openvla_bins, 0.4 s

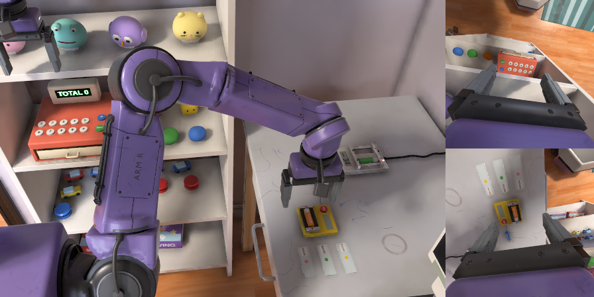R 185 106 900, 2 70 71, -99 9 -6, 92. L -414 -179 903, 1 71 71, -99 8 -7, 94. Camera 1586, -1 -71 -71

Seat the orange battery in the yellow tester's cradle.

125 126 122 127 129 127 255 128 128 128 128 128 128 255
